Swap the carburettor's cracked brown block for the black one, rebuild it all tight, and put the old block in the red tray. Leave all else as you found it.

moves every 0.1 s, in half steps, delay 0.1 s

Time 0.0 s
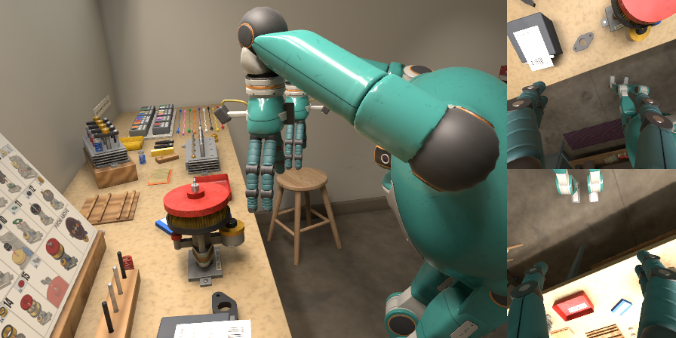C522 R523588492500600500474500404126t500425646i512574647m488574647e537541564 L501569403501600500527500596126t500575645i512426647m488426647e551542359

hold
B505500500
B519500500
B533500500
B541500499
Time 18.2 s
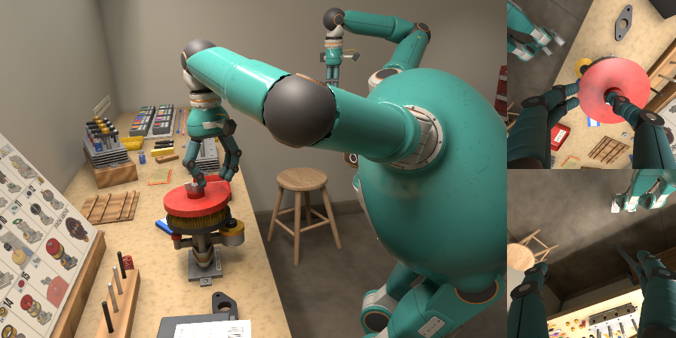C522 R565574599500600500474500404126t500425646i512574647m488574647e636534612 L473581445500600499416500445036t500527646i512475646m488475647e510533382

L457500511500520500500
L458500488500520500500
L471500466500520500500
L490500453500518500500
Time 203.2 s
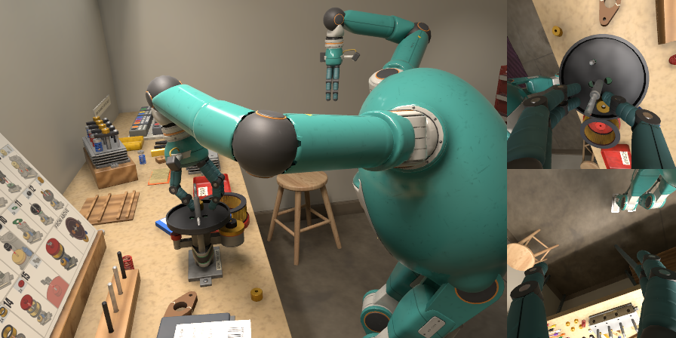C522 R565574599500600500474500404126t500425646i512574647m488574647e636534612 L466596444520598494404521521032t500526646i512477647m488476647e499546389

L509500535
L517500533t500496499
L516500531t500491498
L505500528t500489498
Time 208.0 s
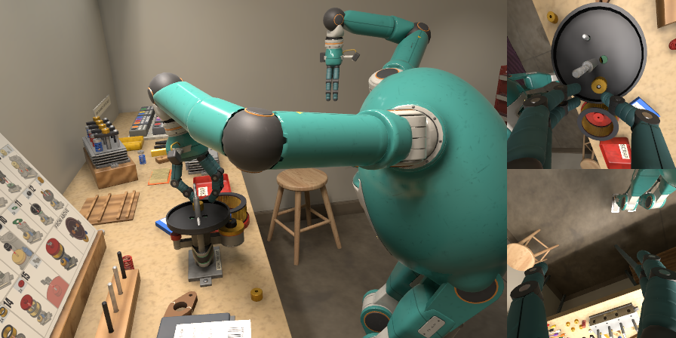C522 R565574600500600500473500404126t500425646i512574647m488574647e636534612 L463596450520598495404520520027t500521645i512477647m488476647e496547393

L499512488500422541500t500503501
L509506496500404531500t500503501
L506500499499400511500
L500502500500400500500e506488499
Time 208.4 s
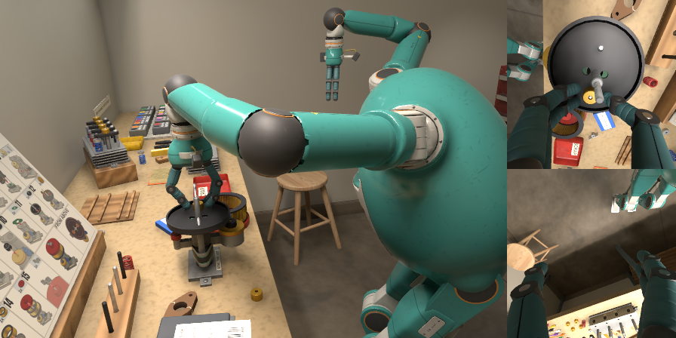C522 R565574600500600500473500404126t500425646i512574647m488574647e636534612 L462597448500600499410500456030t500524646i512477647m488476647e502545385

L498502500500406500500t500501500
L500498500500440500500
hold
L500500500
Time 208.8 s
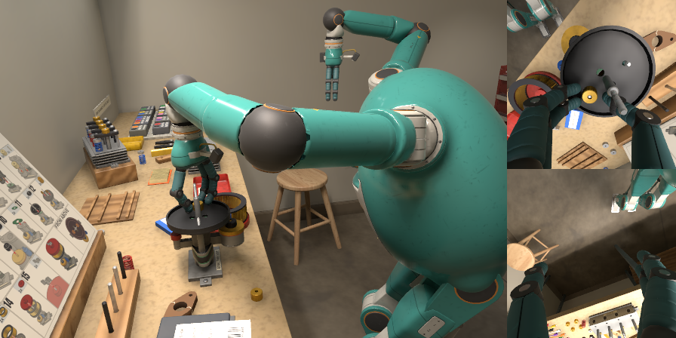C522 R565574600500600500473500404126t500425646i512574647m488574647e636534612 L462597448500600499438500421030t500525646i512477647m488477646e502543386

L500502500500500500500
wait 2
Lt500496500i500504500m500503500
Lt500495500i500505500m500504500
Lt500495500i500505500m500504500
Lt500495500i500505500m500504500
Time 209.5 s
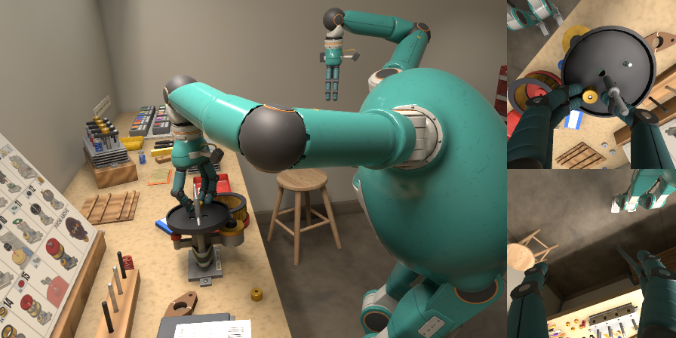C522 R565574600500600500473500404126t500425646i512574647m488574647e636534612 L462597448500600499438500421023t500520646i512481647m488481646e503544385

Lt500495500i500505500m500504500
Lt500495500i500505500m500504500
Lt500497500i500505500m500504500
Lt500500499i500500499m500505500
Lt500493497i500506498m500504499
Lt500481491i500515494m500512495
Lt500472486i500522491m500519491
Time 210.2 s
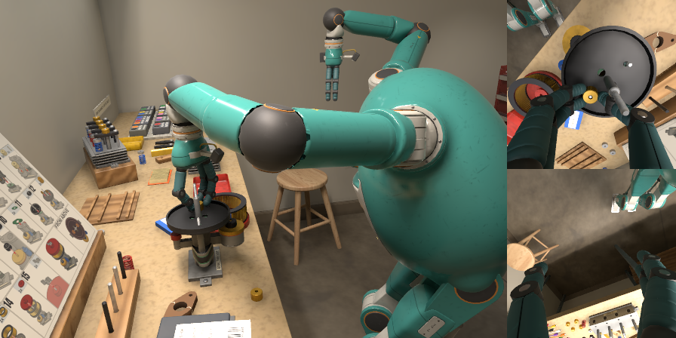C522 R565574600500600500473500404126t500425646i512574647m488574647e636534612 L462597448500600499438500421014t500516645i512485647m488485647e502544385

Lt500477489i500517493m500515493
L500498500500506500500m500515493
L500498500500532500500t500479490
L499498502500560500500
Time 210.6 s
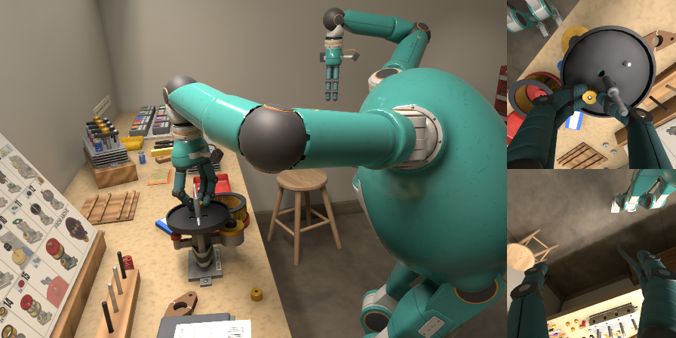C522 R565574600500600500473500404126t500425646i512574647m488574647e636534612 L462597448501600499431500428012t500515645i512486646m488486646e502544385

L499498502500572500500
L500498502500574500500
L500498502500576500500t500476488i500519492m500518492
L500498502500576500500t500473486i500521491m500520491
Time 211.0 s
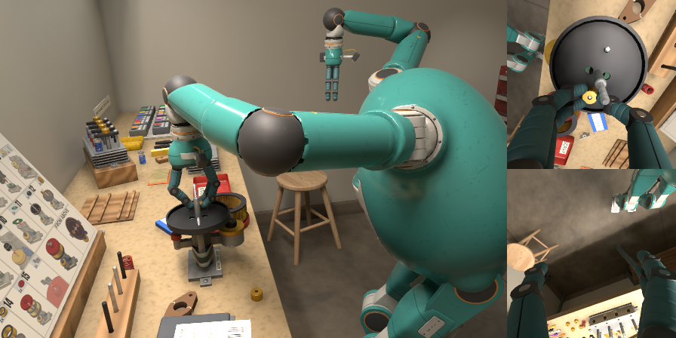C522 R565574600500600500473500404126t500425646i512574647m488574647e636534612 L462597448501600499403501475012t500515645i512486646m488486646e502545386

L500498502500576502500t500471483i500523489m500522489
L500498502500570502500e500496502
L500498500500544500500
L500498498500516500500i500525488m500520490
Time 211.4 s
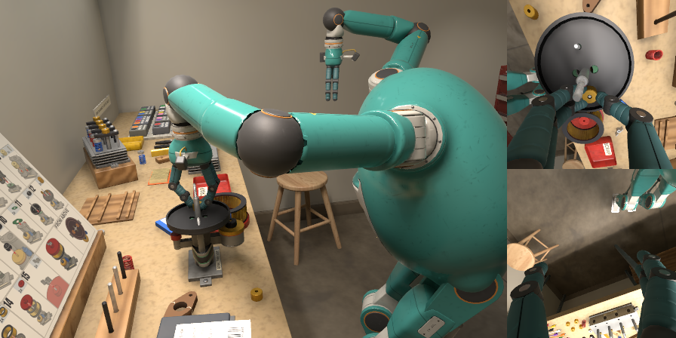C522 R565574600500600500473500404126t500425646i512574647m488574647e636534612 L462597449500600499402501521011t500514644i512485647m488487645e502545386

L501498498500504500500
hold
hold
hold
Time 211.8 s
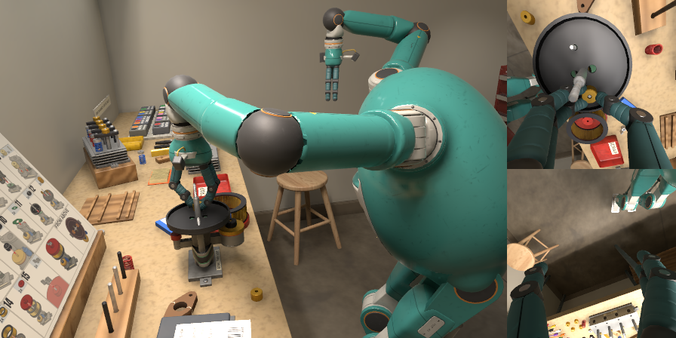C522 R565574600500600500473500404126t500425646i512574647m488574647e636534612 L462597449500600499403501523011t500514644i512485647m488488645e502545386

Lt500478489i500520491m500515493
L500496498t500492497i500507498m500505498
Lt500501500i500499500m500499500
Lt500502500i500498500m500498500
L501496496t500503500i500497500m500497500
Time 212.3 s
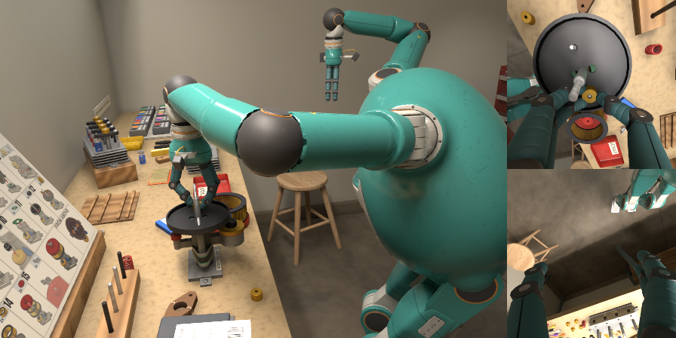C522 R565574600500600500473500404126t500425646i512574647m488574647e636534612 L462597449500600499403501523014t500516645i512483647m488486646e502545386

L501494498t500503500i500497500m500496500
L500486498t500511500i500491500m500489500
L500476500t500511500m500488500
L500458502t500508500m500492500
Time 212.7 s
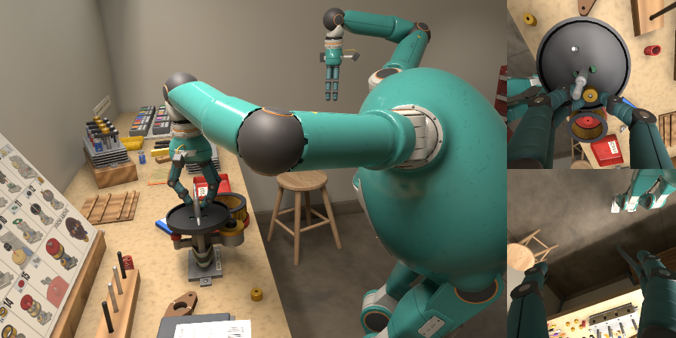C522 R565574600500600500473500404126t500425646i512574647m488574647e636534612 L462595448500600499403501523027t500523645i512478647m488479646e502544386

L500440502t500502500
L500420500
L501408498
L511420487
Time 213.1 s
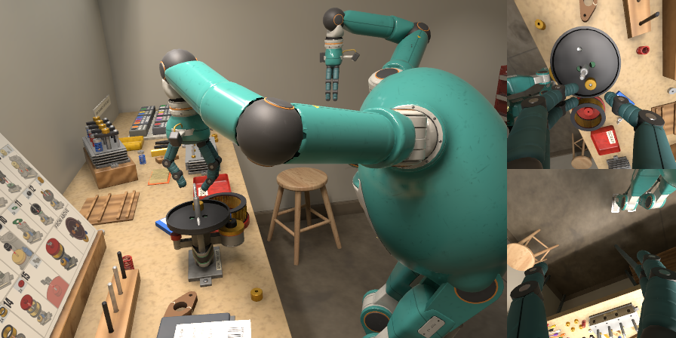C522 R565574600500600500473500404126t500425646i512574647m488574647e636534612 L462580449500600499403500523037t500527645i512473647m488473646e501540388

L522446474
L534486454
L546520439
L554550428
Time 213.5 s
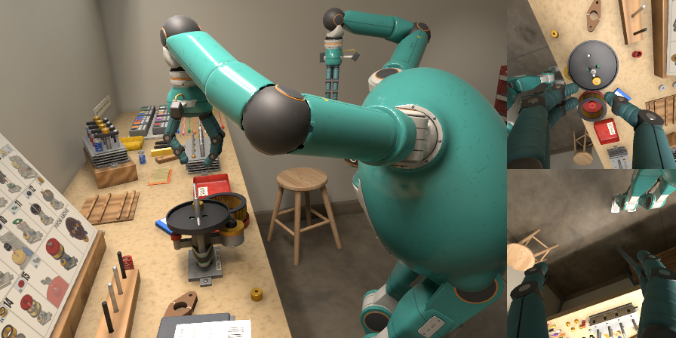C522 R565574600500600500473500404126t500425646i512574647m488574647e636534612 L468572441500600499403500523037t500527645i512473647m488473646e509538381

L557568425500498500500
L554582428
L551588433
L548592436
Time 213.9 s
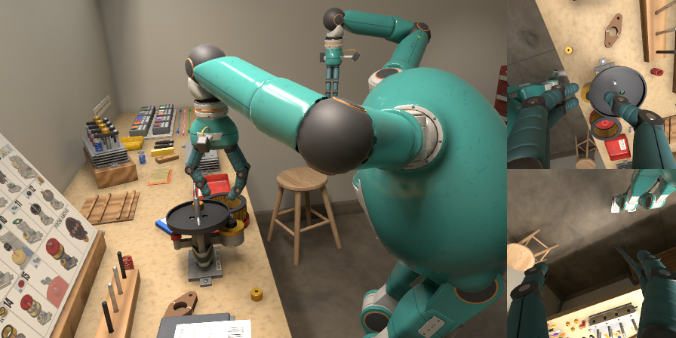C522 R565574600500600500473500404126t500425646i512574647m488574647e636534612 L480587426500600499402500522037t500527645i512473647m488473646e529539366

L545594441
L539594449e563498480
L530588457
L520572472
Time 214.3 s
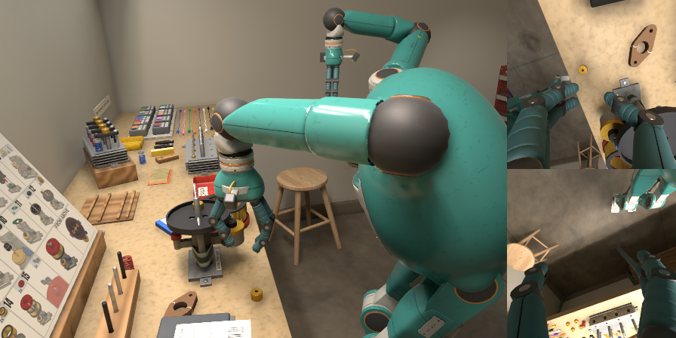C522 R565574600500600500473500404126t500425646i512574647m488574647e636534612 L489608413501600499402501522037t500527645i512473647m488473646e543538361

L512554482498498500500
L506536492
L501520498
L500508500
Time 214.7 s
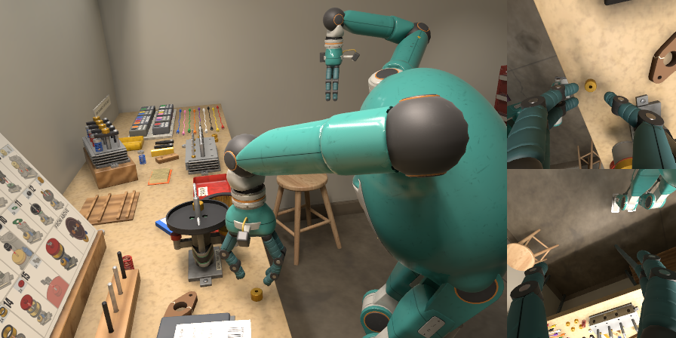C522 R565574600500600500473500404126t500425646i512574647m488574647e636534612 L492619410500600499402501521037t500527645i512473647m488473646e544538361

L500502500
hold
hold
L500514500
L498528500
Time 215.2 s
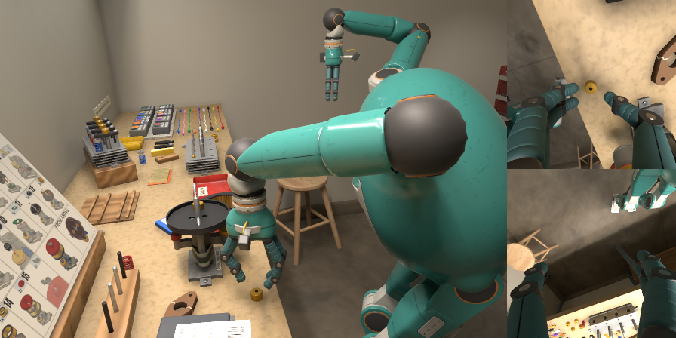C522 R565574600500600500473500404126t500425646i512574647m488574647e636534612 L492620410500600499402500521037t500527645i512473647m488473646e543538361

L498532500
L500528500
L500522500
L500514500
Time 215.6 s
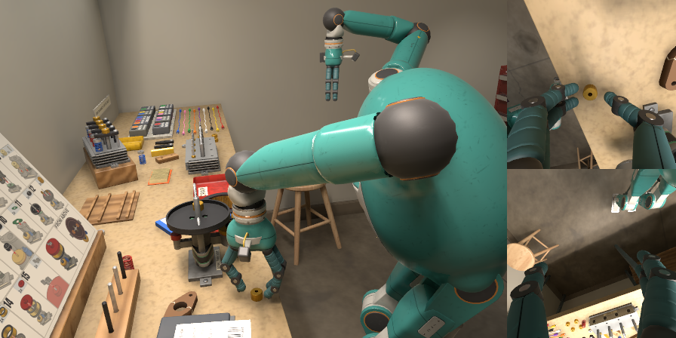C522 R565574600500600500473500404126t500425646i512574647m488574647e636534612 L492626410500600499402501521037t500527645i512473647m488473646e541539362

hold
hold
hold
Lt500496500i500506499m500504500
hold
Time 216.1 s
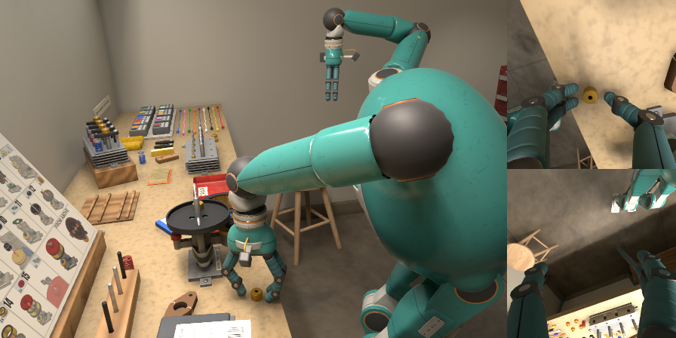C522 R565574600500600500473500404126t500425646i512574647m488574647e636534612 L492627410500600499402500521036t500527645i512474647m488474646e541539362

Lt500496500
Lt500496500i500505500m500504500
Lt500496500i500504500m500504500
Lt500496500i500504500
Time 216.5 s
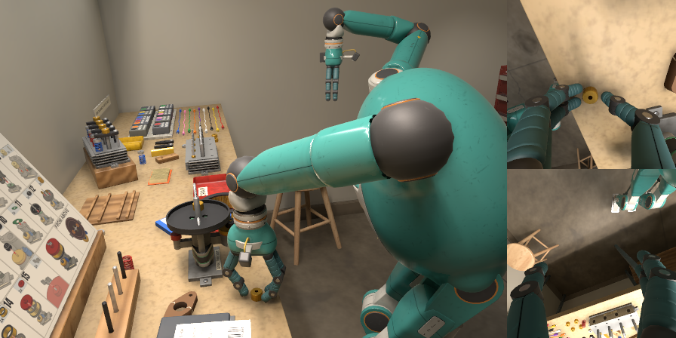C522 R565574600500600500473500404126t500425646i512574647m488574647e636534612 L492627410500600499402500521025t500521645i512481646m488479646e541539362

Lt500496500i500504500m500504500
Lt500496500i500504500m500504500
Lt500496500i500504500
Lt500496500i500505500m500504500
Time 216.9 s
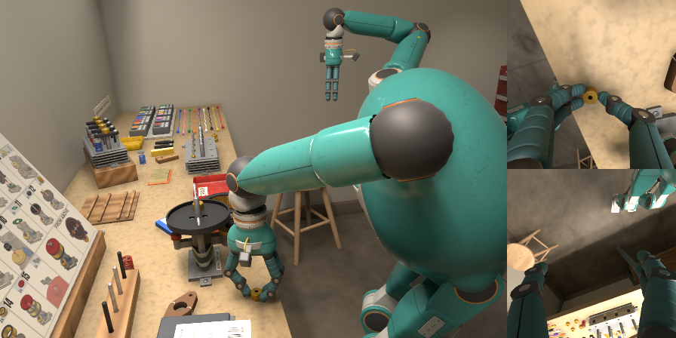C522 R565574600500600500473500404126t500425646i512574647m488574647e636534612 L492627410500600499402500521017t500517645i512484647m488483646e541539362

Lt500501500i500499500m500504500
Li500499500m500501501
Lt500494498i500505498m500502499
Lt500487496i500509497m500506498
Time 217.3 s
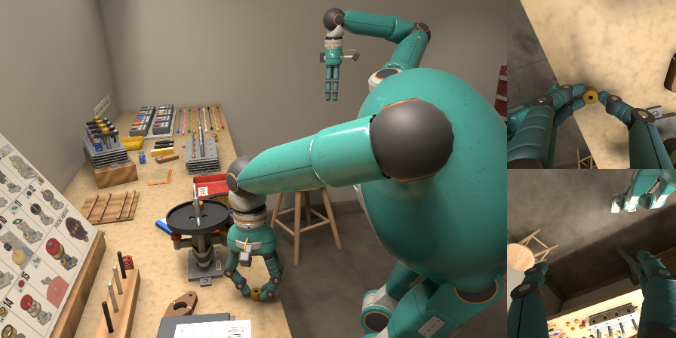C522 R565574600500600500473500404126t500425646i512574647m488574647e636534612 L492627410500600499402500521017t500518645i512484647m488484647e541539362

Lt500490497i500507498m500504498
Lt500490496i500508497m500506497
L500494500m500507497
L500482500
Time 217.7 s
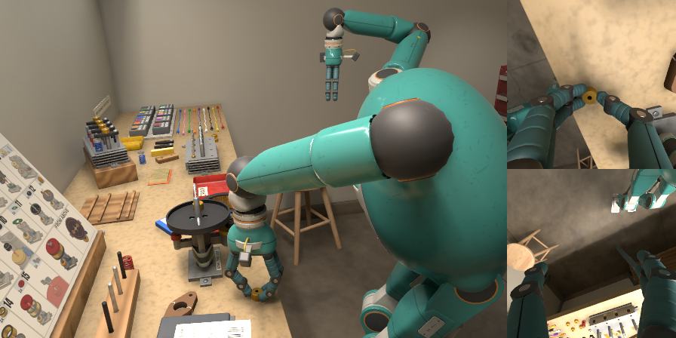C522 R565574600500600500473500404126t500425646i512574647m488574647e636534612 L492627410500600499402501521013t500515645i512485646m488484646e541539362

L497466503500498500500
L492454508500494500500
L483442515500488500500
L472428521500480500500t500490496i500509497m500508497
